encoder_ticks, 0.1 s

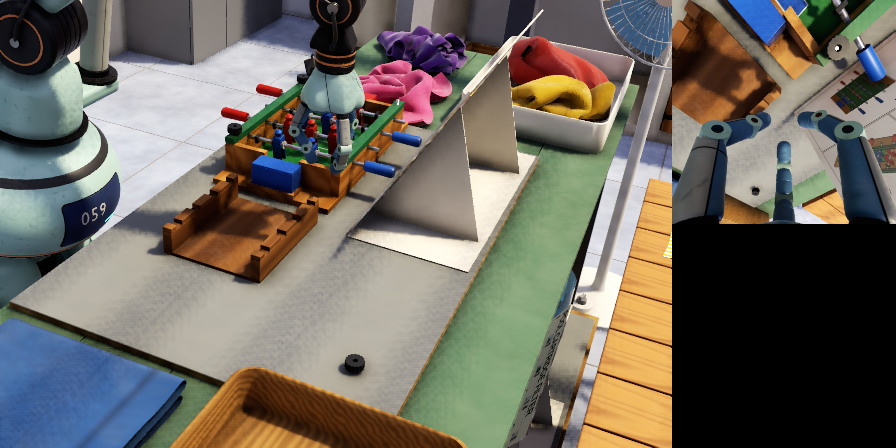R joints -13 17 108 -1 46 -4, 427 104 144, -1 2 -100, 95 30 0, 37, tips 0 -26 146, 23 13 147, -23 13 146. Torso joints 230. Base. Camera 885 -962 726, -32 79 -52, 91 41 6
1902,2241,3277,2032,2568,2003,37,0,-26,146,23,13,147,-23,13,146,230,0,0,2048

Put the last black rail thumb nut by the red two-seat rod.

1984,2275,3216,2038,2593,1741,36,0,-26,146,23,13,146,-22,14,146,230,0,0,2048
